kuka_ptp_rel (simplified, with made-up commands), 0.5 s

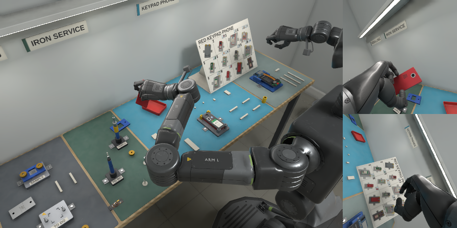R joints 55 93 -40 120 74 -40 -3, 479 -398 1089, 52 -20 -83, 76 55 35, 4, tips 17 33 106, 18 61 108, 6 43 74, -10 40 66, -22 39 59. L joints 85 50 -81 110 16 -89 107, 608 279 1055, 61 6 -79, -57 -66 -49, 28, tips 16 -17 108, 16 -76 109, 6 -45 63, -10 -43 56, -22 -42 51. Torso joints 276. Base. Camera -75 703 1743, 54 -45 -71, -63 -77 1

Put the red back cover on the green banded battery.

R: PTP_REL {A1 -0.01, A2 -0.04, A3 0.00, A4 -0.05, A5 0.01, A6 0.00, A7 -0.05}
L: PTP_REL {A1 0.00, A2 -0.11, A3 0.00, A4 -0.11, A5 -0.01, A6 0.00, A7 -0.01}
L: GRIP(12.6)
SET_base({forward -47.6, left -142.0, turn_left -0.30})
